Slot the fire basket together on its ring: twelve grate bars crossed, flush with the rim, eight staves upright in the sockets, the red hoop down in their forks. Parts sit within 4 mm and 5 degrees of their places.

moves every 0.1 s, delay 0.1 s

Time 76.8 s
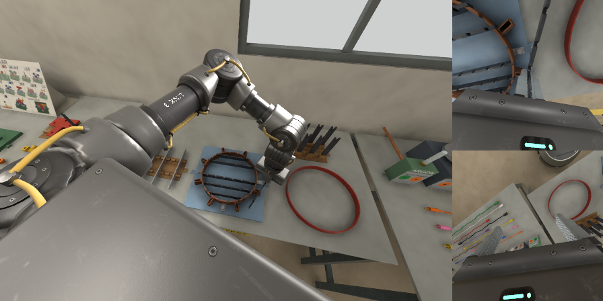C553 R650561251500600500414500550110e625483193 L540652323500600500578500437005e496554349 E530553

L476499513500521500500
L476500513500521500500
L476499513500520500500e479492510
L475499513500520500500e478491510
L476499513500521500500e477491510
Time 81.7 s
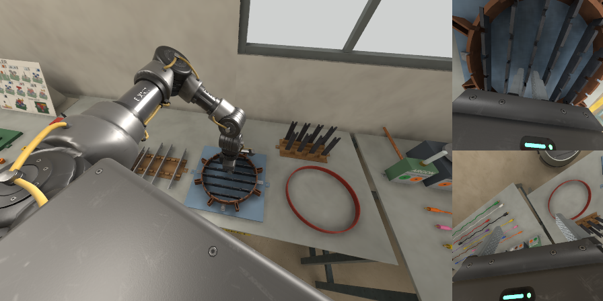C553 R650561251500600500414500550110e625483193 L505662343501600500481500402018e460554362 E530553

L495476499500494501500
L491482499500490500500
L487490499500485500500
L484495497500482500500e488494501
L482499497500479500500e487499501
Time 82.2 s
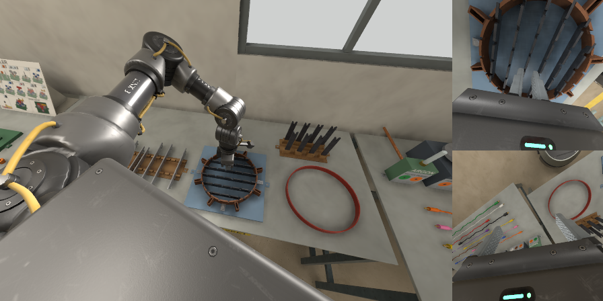C553 R650561251500600500414500550110e625483193 L502653343500600501494501400018e457549363 E530553

L482500497500479500500
L482501497500478500500
L482500498500479500500
L482500498500479500500
L482500497500479500500
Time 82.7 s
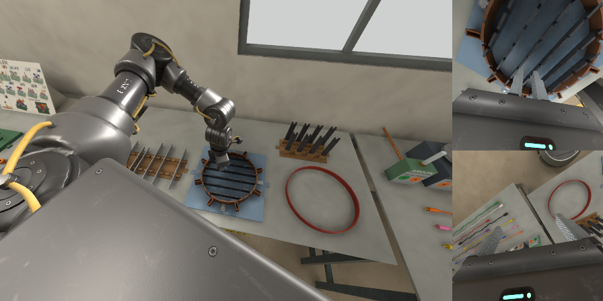C553 R650561251500600500414500550110e625483193 L492653341500600501532501405018e447550363 E530553

L482500497500479500500
L482500497500478501500
L482500497500478501500
L483500498500479500500e485498499
L482500498500479500500
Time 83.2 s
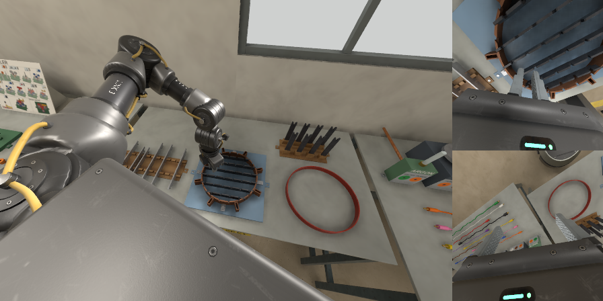C553 R650561251500600500414500550110e625483193 L485653340499600501562501421018e440551363 E530553

L482499498500479500500
L482500497500479500500
L482500497500479500500
L482500497500478500500e476509496
L483500497500479500500e477510495
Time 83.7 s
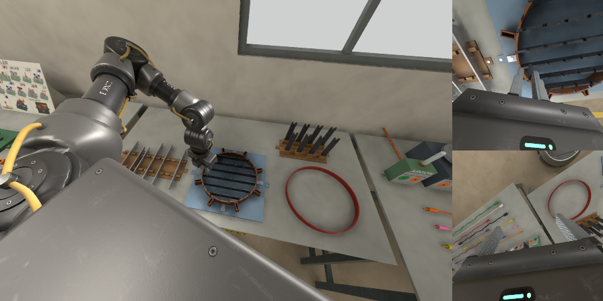C553 R650562251500600500414500550110e626484193 L476654339499600501585501448018e431551362 E530553

L484500497500480500500
L485500498500483500500
L489500498500487500500
L492500499500491500500
L496500499500495500500
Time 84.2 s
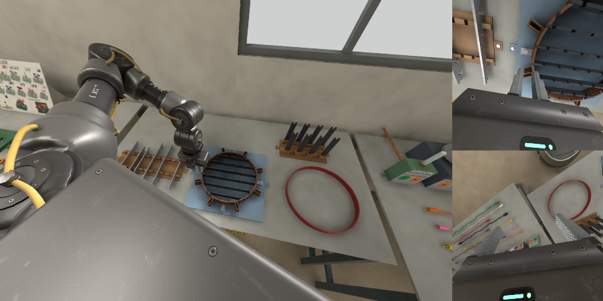C553 R650562251500600500414500550110e626483193 L468653337499600501597501478018e421554360 E530553

hold
hold
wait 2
L493501504
L484502508
L471504514
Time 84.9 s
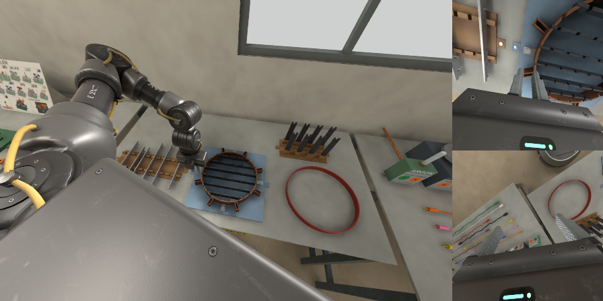C553 R650562251500600500414500550110e625483193 L467653338499600500598501481018e420554359 E530553

L461506518
L454509521
L454511522
L461515519e463508477
L470518514e476510483
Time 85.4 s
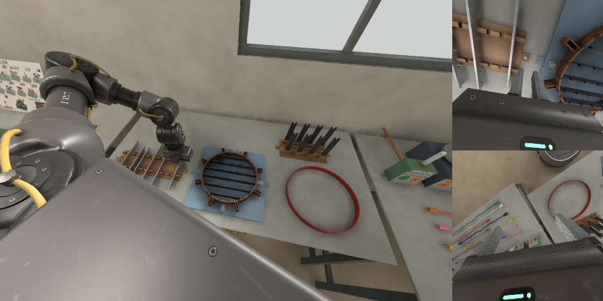C553 R650561251500600500414500550110e626483193 L449657346499600500598501481018e399555350 E530553

L484523508e491511493
L494525503e502512500
L499523500
L500517500
L500510500
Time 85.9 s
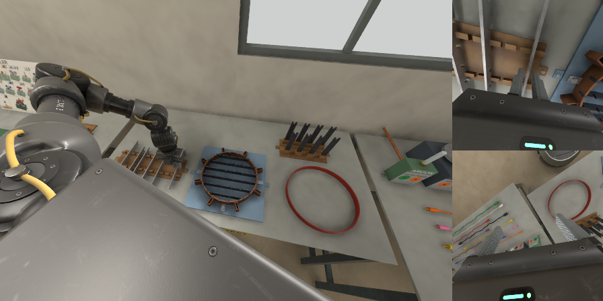C553 R650561251500600500414500550110e625483192 L441667350499600500598501481018e394560346 E530553

L500504500
hold
L501499500500499500482
hold
L500500500500500500500
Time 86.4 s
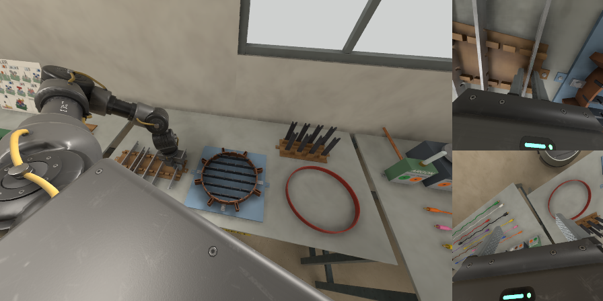C553 R650561251500600500414500550110e625483193 L441670350499600500598501481009e394561347 E530553

hold
hold
hold
L500493500
L500484500
L500473500
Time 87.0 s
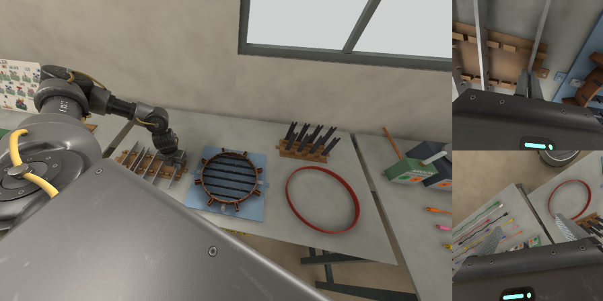C553 R650561251500600500414500550110e625483192 L441668350499600500598501481005e394561346 E530553

L501467499
L508468498
L518474497
L532482495
L544489492e541495526
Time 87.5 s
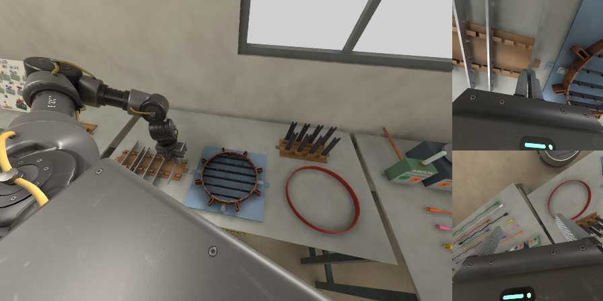C553 R650561251500600500414500550110e625483193 L445655349499600501598501481005e393555346 E530553

L553494490499500500500e555498529
L557497489e560500528
L557499489e562501524
L556500489
L553501490
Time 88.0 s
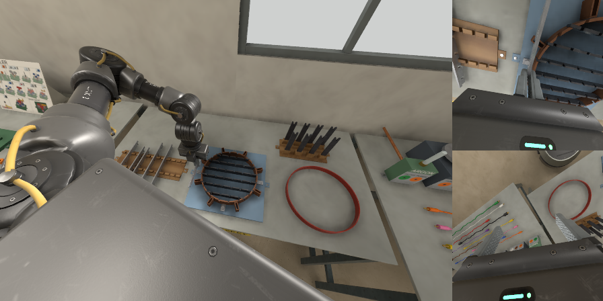C553 R650561251500600500414500550110e625483193 L471653344499600500598501481005e417555359 E530553

L548503490
L535506493
L524509495
L512511498
L503512499
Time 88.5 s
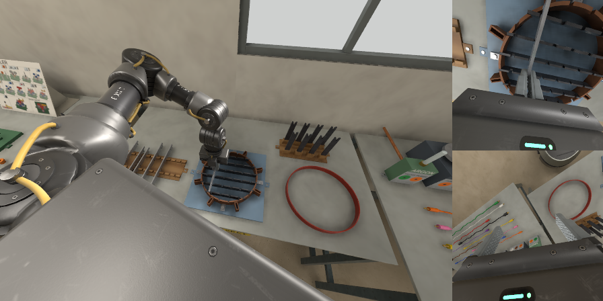C553 R650561251500600500414500550110e625483193 L489656341499600500598501481005e440558363 E530553

L499509500
hold
hold
hold
hold
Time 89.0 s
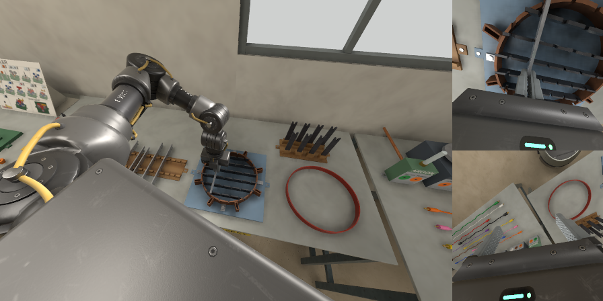C553 R650561251500600500414500550110e625483193 L490659341499600500598501481005e442560363 E530553

hold
L500502500
L500506499
L500510499
L500511500
L500510500
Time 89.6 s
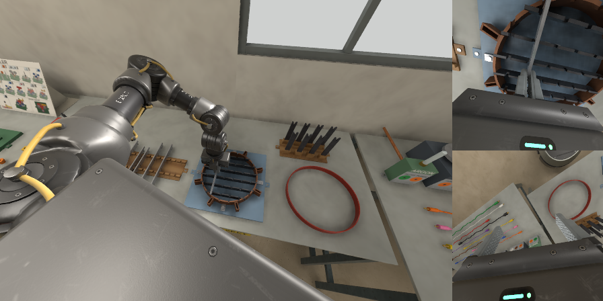C553 R650561251500600500414500550110e625483193 L490661341499600500598501481005e442563362 E530553

L500507500
L499504500
L498503500
L497503500
L496504500
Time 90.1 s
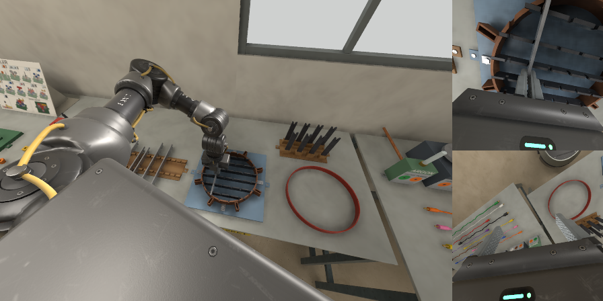C553 R650561251500600500414500550110e625483193 L489664341500600500598500481005e441564363 E530553

L499504500
L501505499
L501508499
L500510500
L499510500
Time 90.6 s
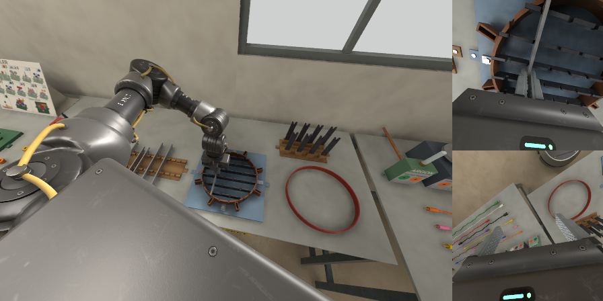C553 R650561251500600500414500550110e625483193 L490664341499600500598501481005e442564363 E530553

hold
hold
hold
hold
L501506499
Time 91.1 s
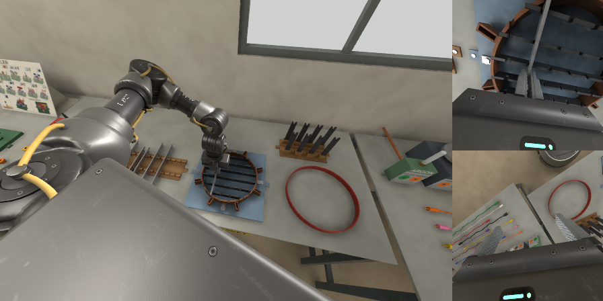C553 R650561251500600500414500550110e625483193 L489664342500600500598500481005e442564363 E530553

L503502499
L504501499
L504501499e506498500
L501501499
L499501500
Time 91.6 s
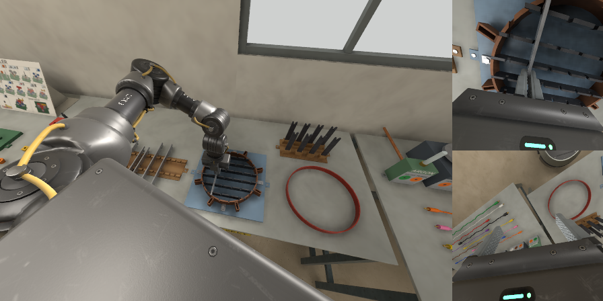C553 R650561251500600500414500550110e625483193 L490663341499600500598501481005e444564362 E530553

L496501500
L495501501
L494501501
hold
L499502500
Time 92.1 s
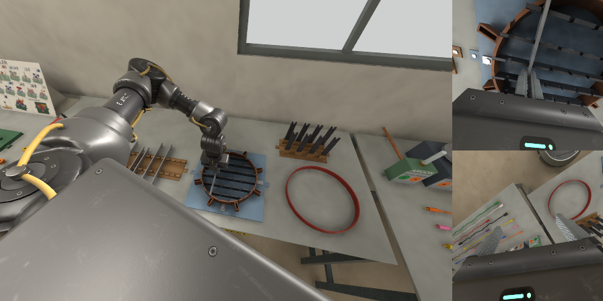C553 R650561251500600500414500550110e625483193 L489664341500600500598500481005e441564362 E530553

L501503499
L501505499
L501506500
hold
hold
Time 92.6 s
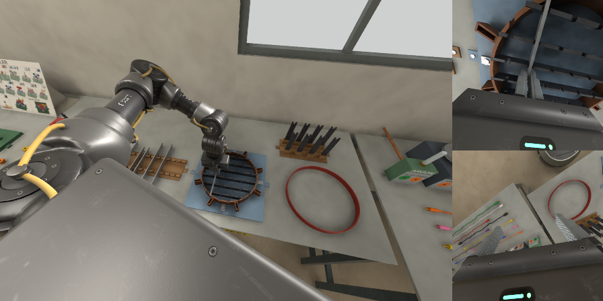C553 R650561251500600500414500550110e625483192 L489666341499600500598501481005e442565362 E530553

hold
L500500500500500500513
hold
hold
hold
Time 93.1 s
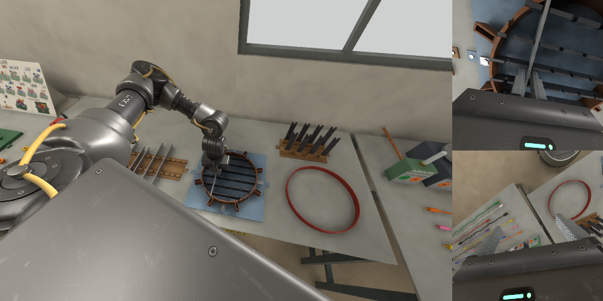C553 R650561251500600500414500550110e625483193 L489666341499600500598501481018e442565362 E530553

hold
hold
L500493500
L499485500
L498476500
L493474499
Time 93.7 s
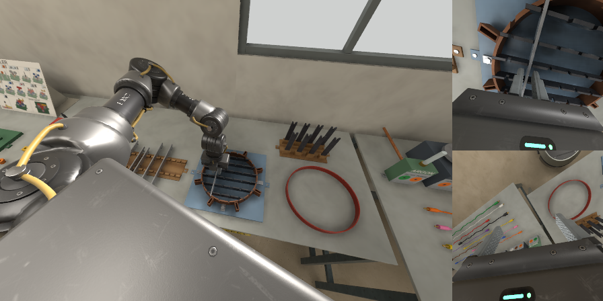C553 R650561251500600500414500550110e625483192 L489662341499600500598501481018e442563362 E530553

L482476499500500499500
L469482498
L454490498500500500500
L446496498e447494488
L443499497e439495484
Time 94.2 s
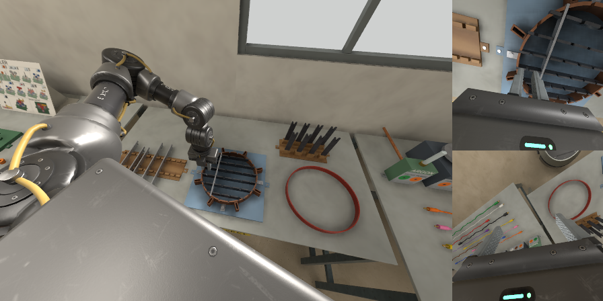C553 R650561251500600500414500550110e625483193 L475653340500600500598500481018e429557361 E530553

L443499497e437496478
L448500497
L454500498
L466501498
L477500499
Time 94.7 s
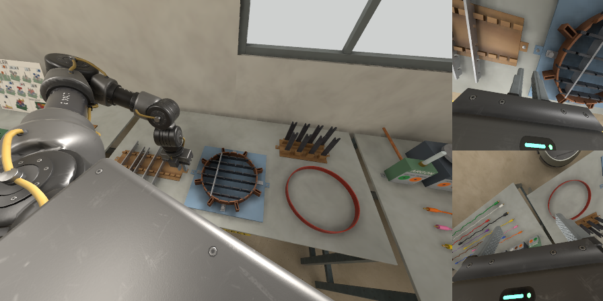C553 R650561251500600500414500550110e625483193 L451653339500600500598500481018e401556351 E530553

L489500500
L496500500
hold
hold
hold
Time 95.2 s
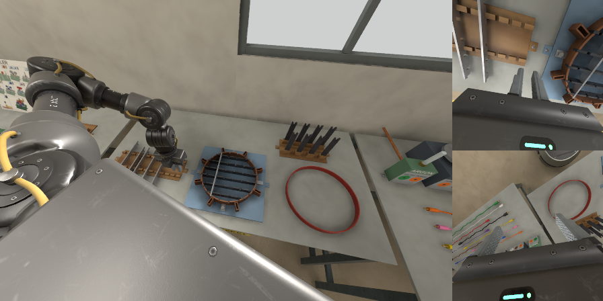C553 R650561251500600500414500550110e625483193 L446653339500600500598500481018e393556347 E530553

L493501504
L485502509
L472504517
L463506522
L455509526
L454511527
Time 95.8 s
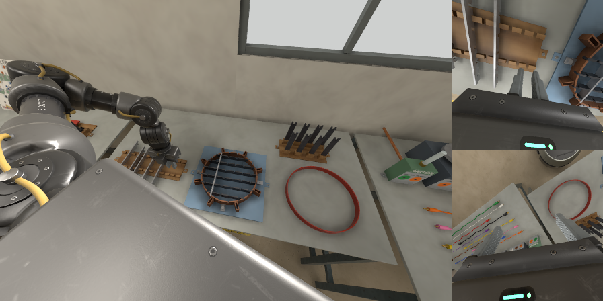C553 R650561251500600500414500550110e625483193 L437655344500600500598500481018e385556340 E530553

L461515523
L472518517501500500500
L484523509
L493525504
L499523501
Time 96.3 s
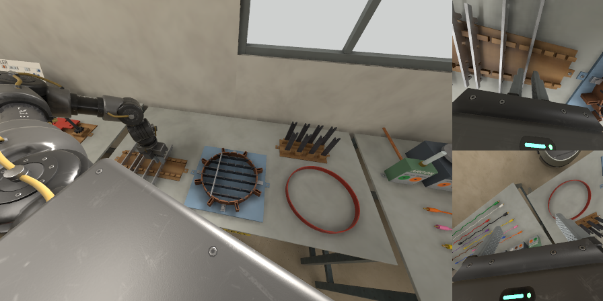C553 R650561251500600500414500550110e625483193 L421664354500600500598500481018e378558333 E530553

L501518500
L500510500
hold
hold
L500499499500500500482
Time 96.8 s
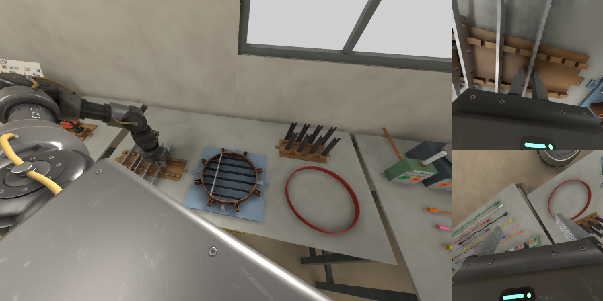C553 R650561251500600500414500550110e625483192 L420670354500600500598500481018e379559335 E530553

hold
L501500500
hold
hold
L500500500
